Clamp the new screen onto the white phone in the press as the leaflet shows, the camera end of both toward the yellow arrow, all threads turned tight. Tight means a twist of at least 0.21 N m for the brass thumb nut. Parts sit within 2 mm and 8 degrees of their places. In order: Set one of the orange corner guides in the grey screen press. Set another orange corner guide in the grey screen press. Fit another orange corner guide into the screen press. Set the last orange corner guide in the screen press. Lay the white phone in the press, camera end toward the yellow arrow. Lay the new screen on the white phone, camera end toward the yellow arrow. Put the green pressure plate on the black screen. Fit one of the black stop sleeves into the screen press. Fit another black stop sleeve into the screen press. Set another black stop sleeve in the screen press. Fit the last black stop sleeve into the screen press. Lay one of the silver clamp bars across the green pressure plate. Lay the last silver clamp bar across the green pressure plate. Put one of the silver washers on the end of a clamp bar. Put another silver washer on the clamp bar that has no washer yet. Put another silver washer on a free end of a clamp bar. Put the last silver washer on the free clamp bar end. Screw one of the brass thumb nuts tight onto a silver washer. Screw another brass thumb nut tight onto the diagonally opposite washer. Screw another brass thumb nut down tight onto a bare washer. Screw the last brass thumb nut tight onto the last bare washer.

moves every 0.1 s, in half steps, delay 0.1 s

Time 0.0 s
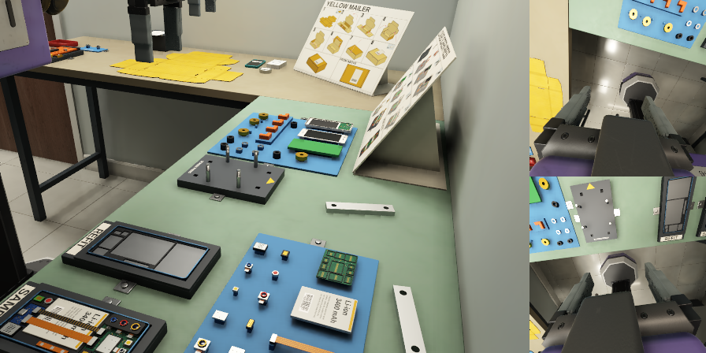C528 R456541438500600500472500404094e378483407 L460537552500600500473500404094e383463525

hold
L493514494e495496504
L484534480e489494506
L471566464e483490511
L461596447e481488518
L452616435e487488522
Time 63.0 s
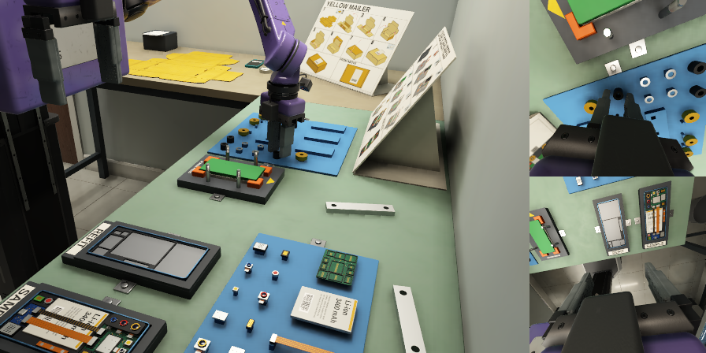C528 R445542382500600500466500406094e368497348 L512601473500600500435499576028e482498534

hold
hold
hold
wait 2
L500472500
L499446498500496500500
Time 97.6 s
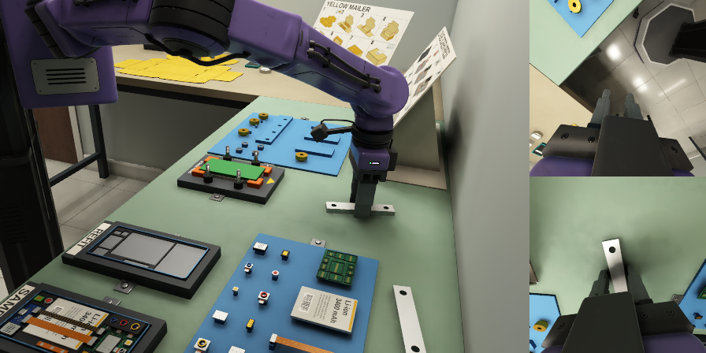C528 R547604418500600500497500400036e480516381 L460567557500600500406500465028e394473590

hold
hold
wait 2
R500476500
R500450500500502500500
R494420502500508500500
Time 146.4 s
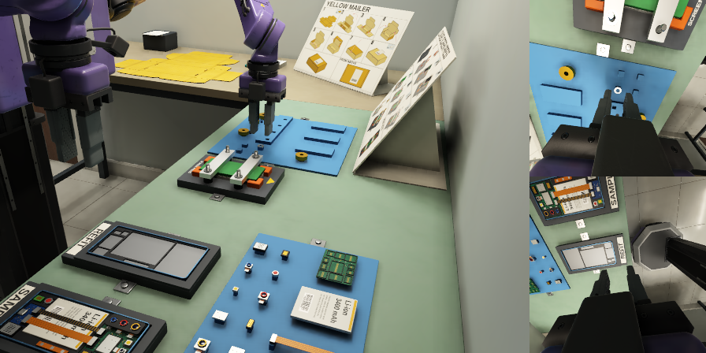C528 R438567384500600500405500532033e365506344 L501594482500600500405500533024e471498549

hold
hold
hold
hold
L500514500
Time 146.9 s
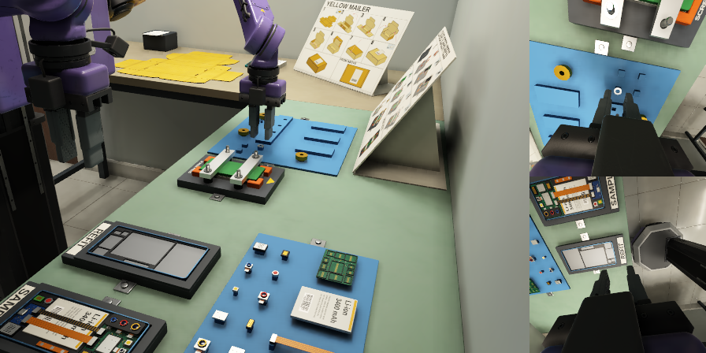C528 R438567384500600500405500532033e365506344 L501596482500600500405500533024e471499549

L500526500
L498534501
L500532500
L500522500
hold
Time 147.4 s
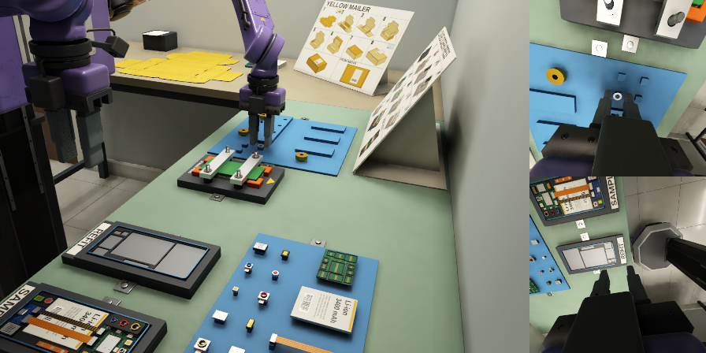C528 R438567384500600500405500532033e365506344 L501601482500600500405500532024e472501547

hold
hold
L500500500500500500476
hold
hold
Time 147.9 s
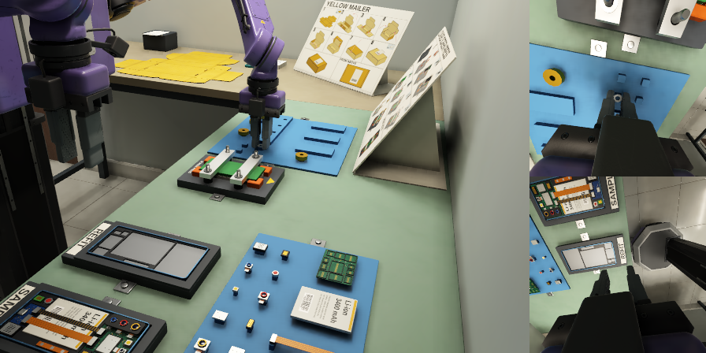C528 R438567384500600500405500532033e365506344 L501602482500600500405500533015e473501547

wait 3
L500478500
L497454499e490482512
L491428488e485470512
L479422474
L458438445
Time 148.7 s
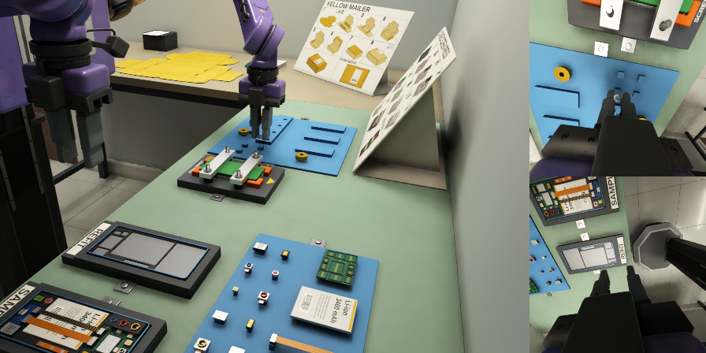C528 R438567384500600500405500532033e365506344 L501594481500600500405500533015e471499548

L439464418
L425486398e502478420
L424498396e503486413
L438506416e503496428
L457512443
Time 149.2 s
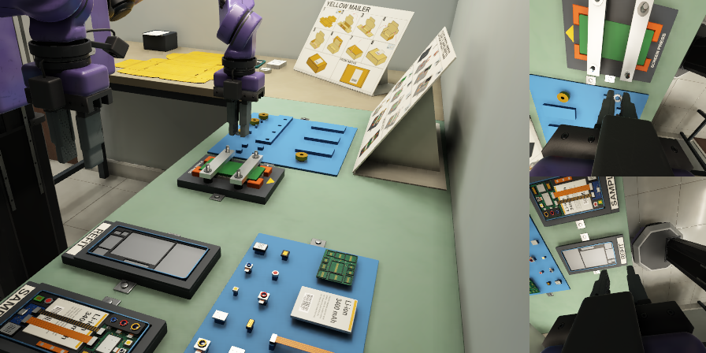C528 R438567384500600500405500532033e365506344 L488588464501600501405500533015e470492537

L476510471
hold
hold
hold
L500506500
L500512500
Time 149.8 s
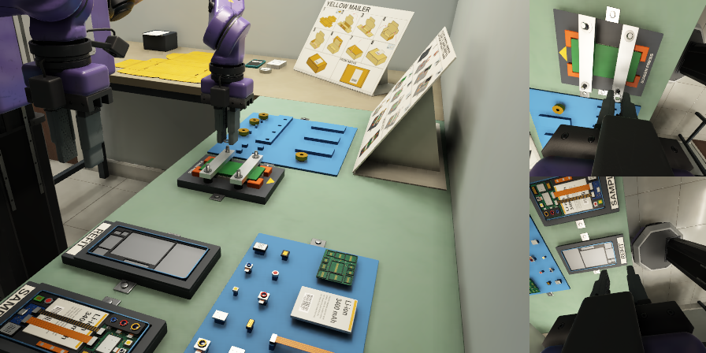C528 R438567384500600500405500532033e365506344 L484589458500600500405500532015e471492530

L500518500
L500520500
hold
L500508500
hold
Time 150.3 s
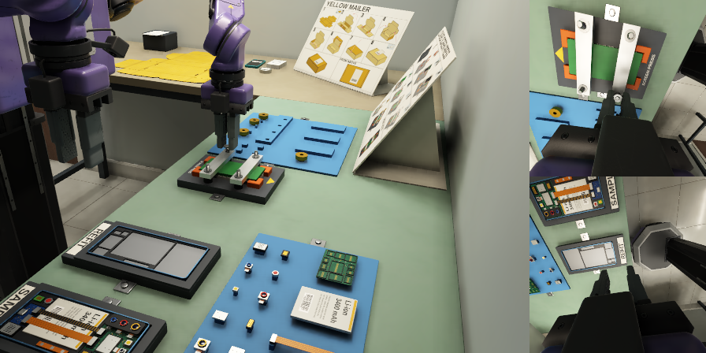C528 R438567384500600500405500532033e365506344 L484592458500600500405500533015e471494529

hold
hold
L500506500
L500512500
L500512500
L500508500500500500510
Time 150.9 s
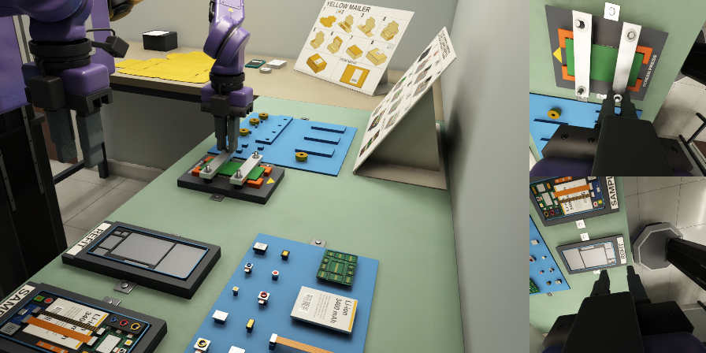C528 R438567384500600500405500532033e365506344 L484594458500600500405500533015e471494528

L500504500500500500504
L500500500
L500496500
L500492500
L503492497
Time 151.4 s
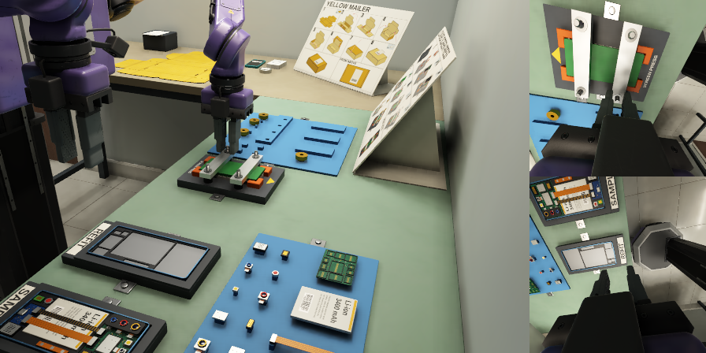C528 R438567384500600500405500532033e365506344 L484594458500600500405500533019e472494528

L504496494
L504504494
L501508497
L501508504
L504504509
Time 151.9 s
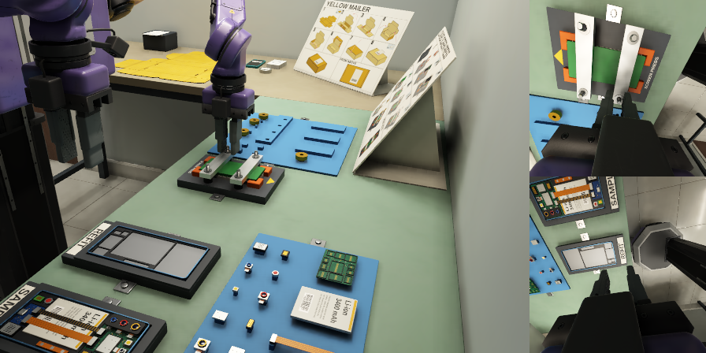C528 R438567384500600500405500532033e365506344 L484594457500600500405500533019e472495527

hold
hold
L499502498
L497502493
hold
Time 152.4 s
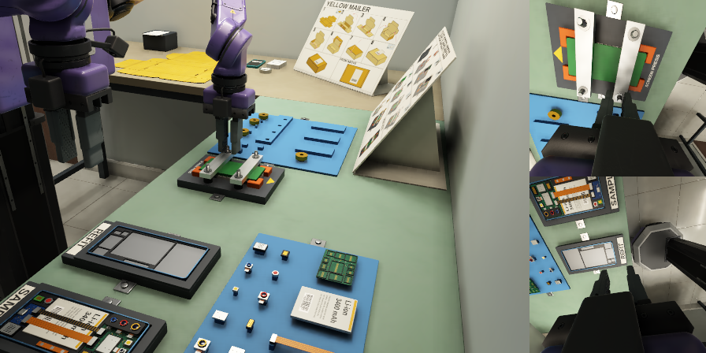C528 R438567384500600500405500532033e365506344 L484594458500600500405500533019e472495528

L498502494
hold
hold
hold
L500480504500494500500
L502460516500482500518e489478528
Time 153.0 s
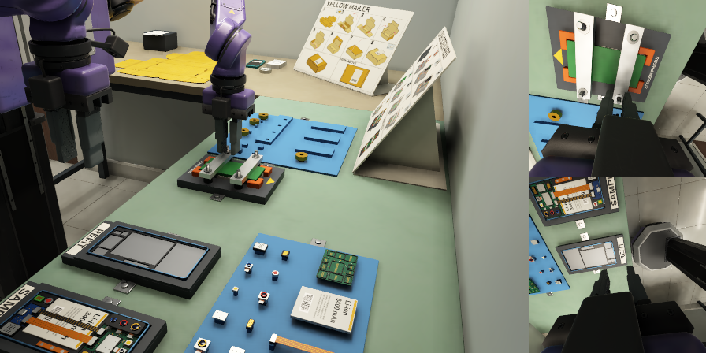C528 R438567384500600500405500532033e365506344 L484594457500600500405500532019e472495527

L508454548500452500500
L513466585500420500500
L516482616500388500500e463448578
L517492635500370500500e455448583
L518498645500362500500e448450582
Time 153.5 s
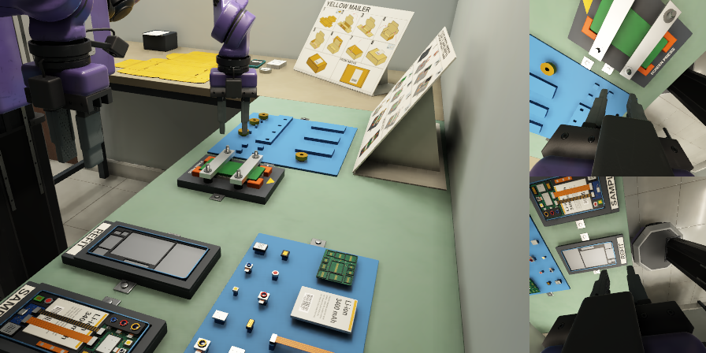C528 R438567384500600500405500532033e365506344 L486588472500600500401500484037e467487537

L518502645500360500500e445454574
L517508635500370500500e449462558
L514518617501386502500e462472540
L510534582503420501500e484490515
L506546549503452501500
